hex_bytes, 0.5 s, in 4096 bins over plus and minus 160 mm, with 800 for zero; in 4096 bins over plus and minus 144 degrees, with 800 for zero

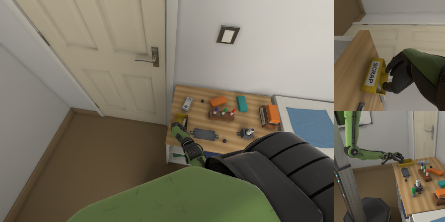R 79 764 336, 29 57 77, -90 -10 42, 26, tips 15 27 124, 24 67 125, 7 67 125, -10 40 65. Camera 814, 0 87 50, 100 0 0

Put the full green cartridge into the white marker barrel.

5F678976780780A7E9B9E800800800800800800800800800800800800
